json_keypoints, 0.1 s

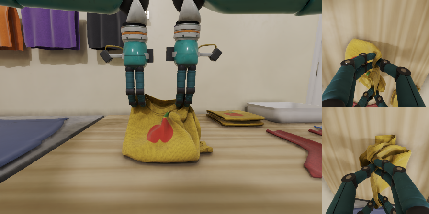R 555 -58 907, 20 1 -98, -98 0 -20, 0, tips 0 -8 146, 12 5 148, -12 4 148. L 557 60 904, 20 0 -98, 98 0 20, 0, tips 0 7 143, 12 -7 145, -12 -6 144. Base. Head 0 9. Camera 185 0 946, 99 0 -15, 0 -100 0
{"right": {"points": [530.5, -58.8, 1024.9, 564.6, -57.8, 909.4, 545.0, -57.9, 905.4], "thumb": [0.0, -8.4, 146.3], "index": [11.5, 4.7, 147.7], "middle": [-11.5, 3.8, 147.5]}, "left": {"points": [532.9, 60.1, 1021.9, 566.3, 59.9, 906.3, 546.7, 59.8, 902.3], "thumb": [0.0, 6.7, 142.9], "index": [11.5, -7.0, 144.7], "middle": [-11.5, -6.2, 143.5]}, "base": [0.0, 0.0, 0.000], "head": [0.000, 0.149]}

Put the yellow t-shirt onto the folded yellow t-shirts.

{"right": {"points": [530.5, -58.8, 1025.0, 564.6, -57.8, 909.5, 545.0, -57.9, 905.5], "thumb": [0.0, -14.4, 144.3], "index": [11.5, 13.7, 146.7], "middle": [-11.5, 13.8, 146.5]}, "left": {"thumb": [0.0, -8.0, 134.8], "index": [11.5, 5.1, 139.2], "middle": [-11.5, 2.8, 139.4]}, "head": [0.000, 0.152]}
